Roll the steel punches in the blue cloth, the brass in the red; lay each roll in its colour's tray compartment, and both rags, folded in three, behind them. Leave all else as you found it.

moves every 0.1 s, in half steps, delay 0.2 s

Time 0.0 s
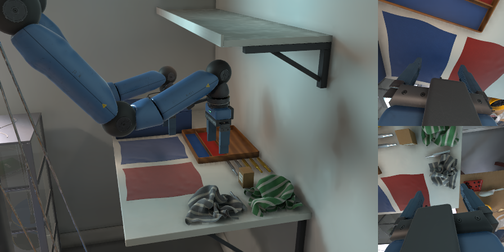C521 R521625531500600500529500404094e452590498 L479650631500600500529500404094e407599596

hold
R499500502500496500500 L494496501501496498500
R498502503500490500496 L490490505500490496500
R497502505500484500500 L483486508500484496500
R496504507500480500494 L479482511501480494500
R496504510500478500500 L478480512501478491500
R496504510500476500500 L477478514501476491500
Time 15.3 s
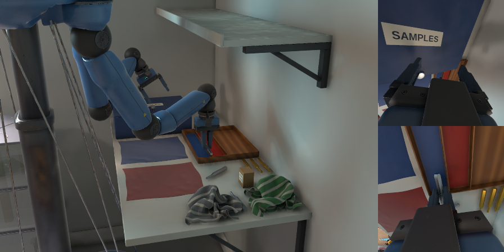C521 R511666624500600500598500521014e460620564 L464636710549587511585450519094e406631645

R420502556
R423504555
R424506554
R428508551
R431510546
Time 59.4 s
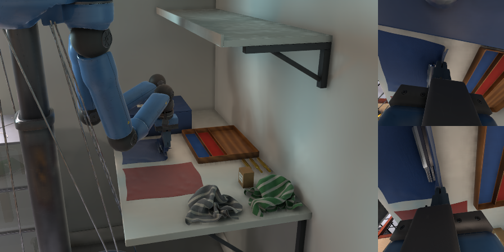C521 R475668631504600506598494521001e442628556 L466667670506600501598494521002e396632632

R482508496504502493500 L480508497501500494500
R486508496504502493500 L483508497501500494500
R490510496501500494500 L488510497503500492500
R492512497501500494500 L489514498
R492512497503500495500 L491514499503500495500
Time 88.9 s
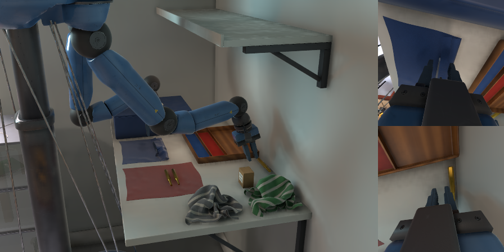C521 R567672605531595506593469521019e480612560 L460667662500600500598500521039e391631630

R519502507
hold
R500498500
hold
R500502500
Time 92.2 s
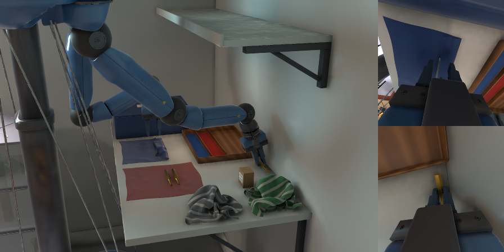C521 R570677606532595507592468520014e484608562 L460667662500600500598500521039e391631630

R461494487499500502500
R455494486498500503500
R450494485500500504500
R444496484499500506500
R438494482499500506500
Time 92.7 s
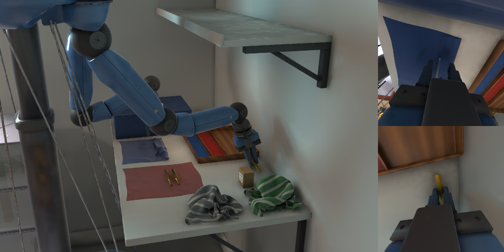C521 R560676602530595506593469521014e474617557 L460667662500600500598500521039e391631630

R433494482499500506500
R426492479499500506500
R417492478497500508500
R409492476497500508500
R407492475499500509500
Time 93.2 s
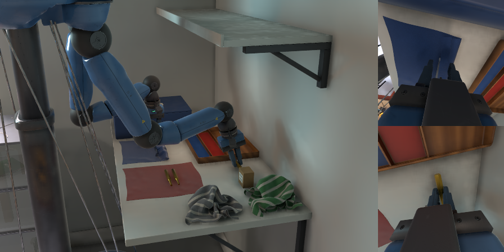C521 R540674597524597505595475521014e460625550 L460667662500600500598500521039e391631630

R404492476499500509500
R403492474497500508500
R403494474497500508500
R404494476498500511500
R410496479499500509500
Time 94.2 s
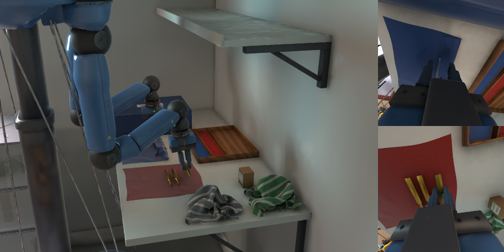C521 R492671585511599502597489521014e428632528 L460667662500600500598500521039e391631630

R433504486500500504500
R450504490500500504500
R469510493
R483516497
R494518499
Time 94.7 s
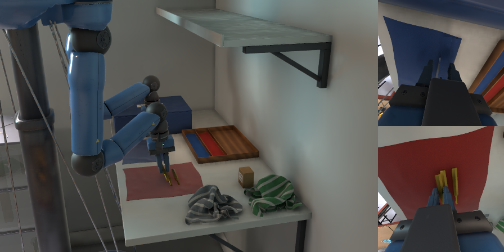C521 R473673580507600501597493521014e421630518 L460667662500600500598500521039e391631630

R498516499
R500514500
R500510500
R500506500
R500502500500500500510
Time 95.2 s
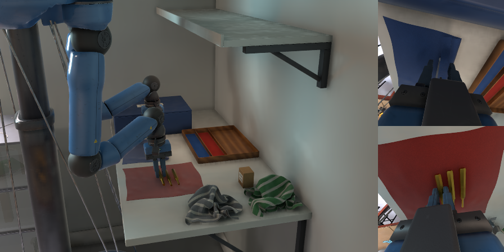C521 R472677580507600501597493521014e420630517 L460667662500600500598500521039e391631630

R500500500500500500505
hold
hold
hold
hold
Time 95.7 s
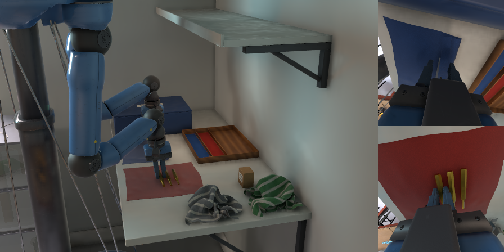C521 R472678580507600501597493521019e420630517 L460667662500600500598500521039e391631630

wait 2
R500498500
R500490500
R502480501
R502476501
R500476500
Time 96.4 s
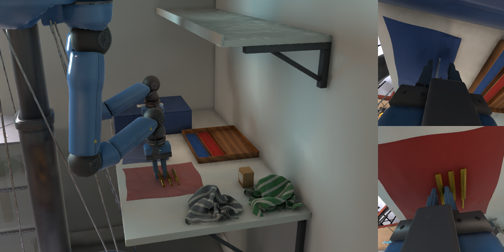C521 R472676580507600501597493521019e421630517 L460667662500600500598500521039e391631630

R500486500
R500494500
hold
hold
R511500505500500504526
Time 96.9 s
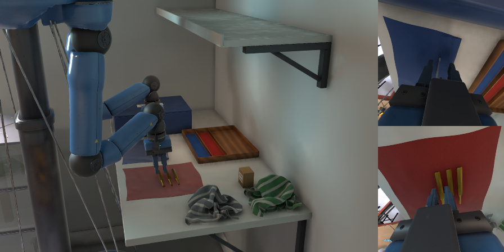C521 R473672580507600501597493521019e421630518 L460667662500600500598500521039e391631630

R521500511497500508540
R525500513497500508540
R522504509499500509540
R517510506500500504540
R510514504499500502538
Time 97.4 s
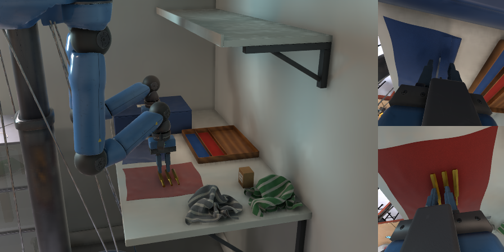C521 R477672583502600500598498522034e425631524 L460667662500600500598500521039e391631630

R503518499500500500500
R500518500
R498518499
R500514500
R500508500
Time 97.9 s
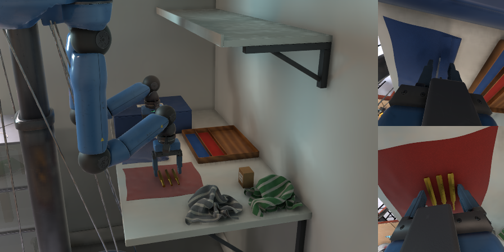C521 R479677583500600500598500522079e426632525 L460667662500600500598500521039e391631630

hold
hold
R500500500500500500497
hold
hold
R502498501
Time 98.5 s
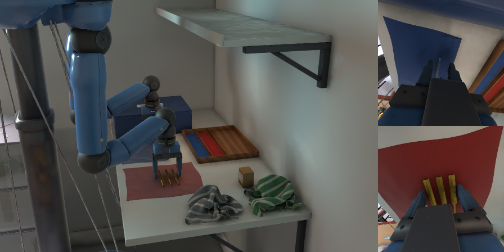C521 R479679583500600500598500522079e425631525 L460667662500600500598500521039e391631630

R502498501500500500497
hold
R500500500500500500497
hold
R501498498500500500497
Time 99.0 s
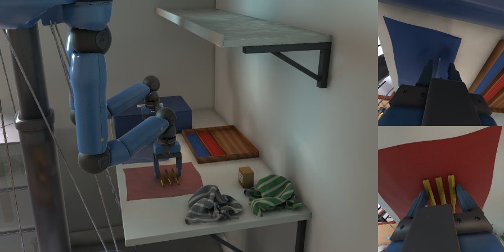C521 R479678583500600500598500522071e426632525 L460667662500600500598500521039e391631630

R503498499
R504498500500500500497
R504498500
R503498502500500500497
R503500502
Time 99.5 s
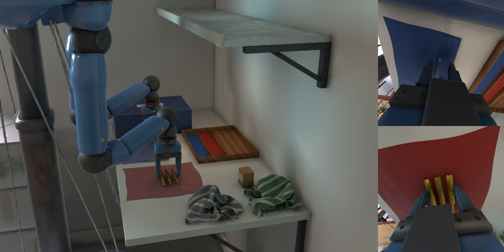C521 R480678583500600500598500522062e426632525 L460667662500600500598500521039e391631630

R504500500500500500497
R504498500
R504498500500500500497
R506498501
R505498503500500500497
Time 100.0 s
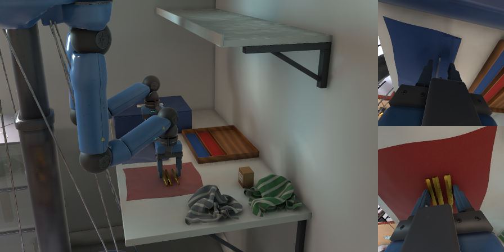C521 R481678583500600500598500521056e427632526 L460667662500600500598500521039e391631630

R503498502
R503500499500500500497
R503500499
hold
hold
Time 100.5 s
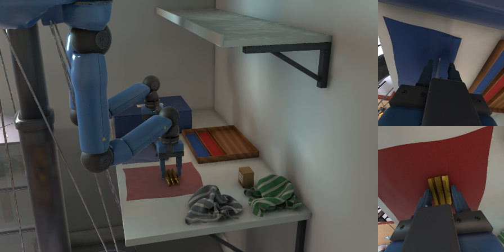C521 R482678584500600500598500522050e427632527 L460667662500600500598500521039e391631630

R498500499500500500503
R498498499
R500494500
R500482500
R500472500500500500497
R500468500
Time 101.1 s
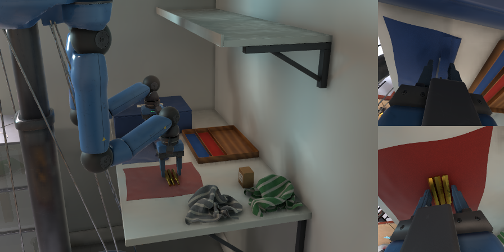C521 R482676584500600500598500522053e427632527 L460667662500600500598500521039e391631630

R500470500
R500482500
R500494500500500500497
hold
R500500500500500500497
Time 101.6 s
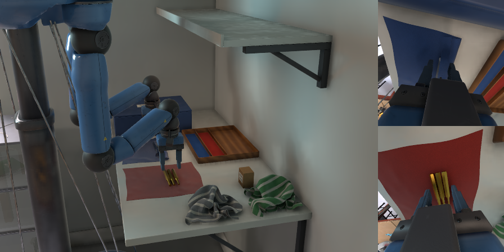C521 R482670584500600500598500522047e428632528 L460667662500600500598500521039e391631630

hold
R500500500500500500497
hold
hold
hold
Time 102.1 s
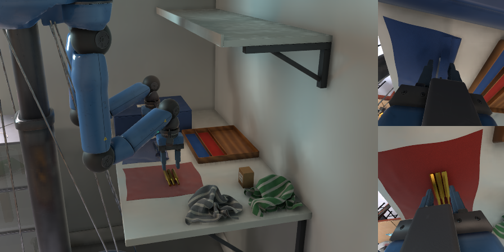C521 R482670584500600500598500522041e428632528 L460667662500600500598500521039e391631630

B499500500
B497500500
R500500500500500500497 B495500500
B494500500
R497498501500500500497 B493500500
B492500500
B491500500
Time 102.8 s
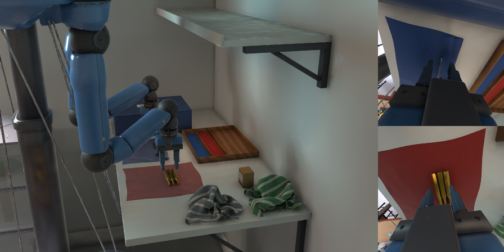C521 R480670583500600500598500522041e426632527 L458667661500600500598500521039e388631629

R500500500500500500497 B491500500
R500500500500500500497 B491500500
B490500500
B490500500
B490500500
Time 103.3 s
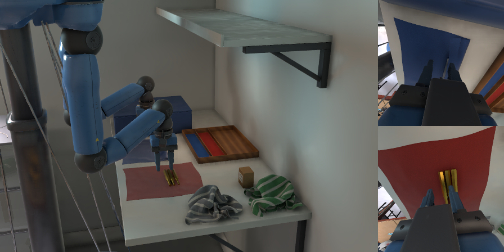C521 R474670582500600500598500522038e421632526 L453667660500600500598500521039e383631627

B490500500
B491500500
B492500500
B493500500
B493500500
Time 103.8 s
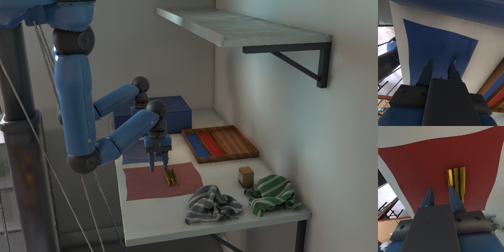C521 R469670580500600500598500522038e416632524 L448667658500600500598500521039e378631626

B495500500
B496500500
hold
hold
hold
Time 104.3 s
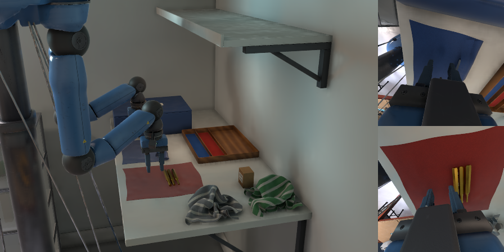C521 R467670579500600500598500522038e414632524 L445667657500600500598500521039e376631625

hold
hold
hold
hold
hold
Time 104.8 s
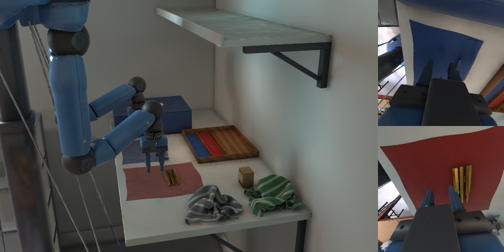C521 R467670579500600500598500522038e414632524 L445667658500600500598500521039e376631625

hold
hold
hold
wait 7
R490500515502500501500 L494502501
R483500532506500501497 L489506503500500500497
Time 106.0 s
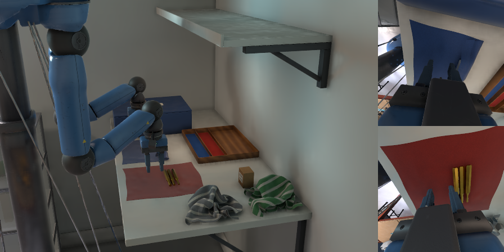C521 R467670580500600500598500521038e414632524 L445667658500600500598500521039e376631625

R477500544509500501500 L485508505
R474500550509500501500 L481508507
R469502556511500502500 L480508506502500501500
R466502559511500505500 L479508508503500499497
R466502559511500505497 L479510508503500499500
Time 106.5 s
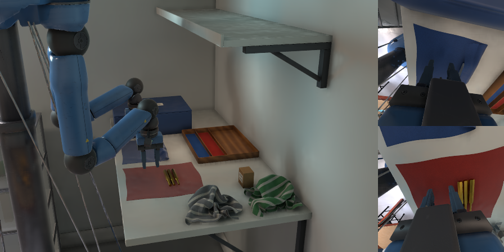C521 R460671593498600508598500521035e415632525 L440669659500600500598500521033e373631623

R465500560511500502500 L477512507
R466502559511500502500 L476512508
R465502556511500502496 L476510508502500501496
R465502549508500503500 L476510508
R465502542506500501500 L477510507
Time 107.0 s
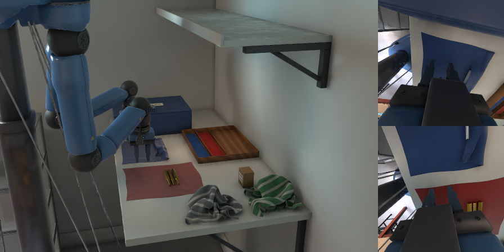C521 R450671609496599517598500521028e418632529 L434673661499600502598500521029e368630619

R464506534 L479510508
R462510530502500501497 L480510506503500499497
R460512527500500500500 L482510505
R460516522 L482508505
R463514517 L487506506
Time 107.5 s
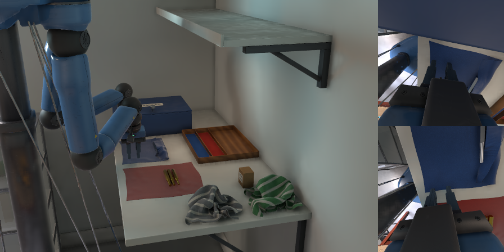C521 R441674617496598518598500521025e418632532 L429675663500600503598500521026e365628615

R473512514 L491504504
R486506508
R494502501500500500497 L498500499502500501497
R498500499500500500497 L500500500502500501497
hold
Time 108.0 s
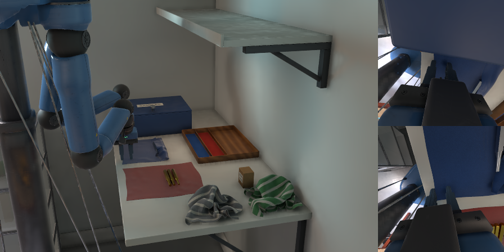C521 R434676620496598518598500521025e418632533 L427676664499600504598500521026e364628613

hold
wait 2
R503502499 L500504500
R503506499 L500508500
R500508500 L500510500
R500510500 L500510500
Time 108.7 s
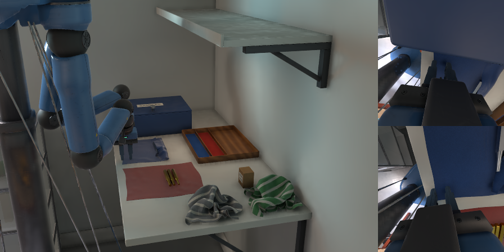C521 R435677620496598518598500521022e418632533 L427677664499600504598500521023e364628613

R500508500 L498510499
R500506500 L498508499
R500504500 L500504500
R500504500 L500504500
hold
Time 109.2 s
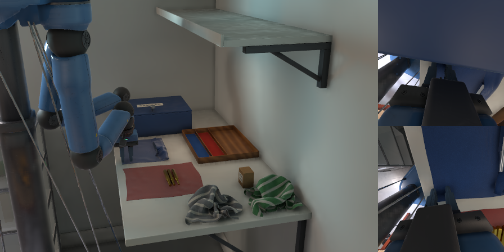C521 R435679620496598518598500521022e418632533 L427679664499600504598500521023e364628613

hold
R502506501500500500497 L503504499500500500497
R502506501500500500494 L504504500500500500494
R504506500 L506504501
R506506501 L506504501
R506506501 L506504501500500500494
R506506501500500500494 L508504503
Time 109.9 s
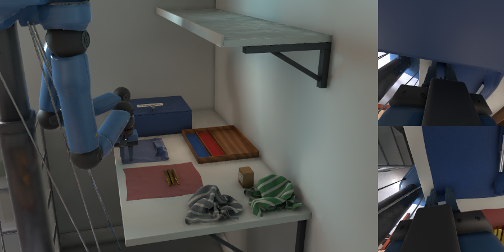C521 R435679620496598519598500521017e418632533 L427679664499600504598500521017e364628614

R507506500 L508504503500500500497
R507506500500500500496 L506504501
R506506501 L506504501500500500497
R506506501500500500497
L503504502500500500505
